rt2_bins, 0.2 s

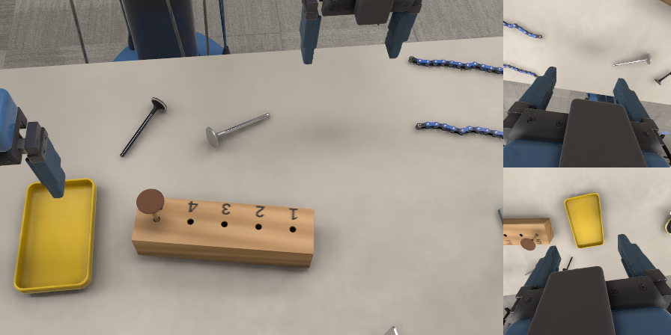R 615 -99 172, 0 0 -100, 0 -100 0, 94. L 460 288 172, 0 0 -100, 0 -100 0, 94. Camera 889 122 636, -50 6 -86, 10 100 1

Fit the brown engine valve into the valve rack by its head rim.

0 128 128 128 128 128 128 0 128 128 128 128 128 128 14
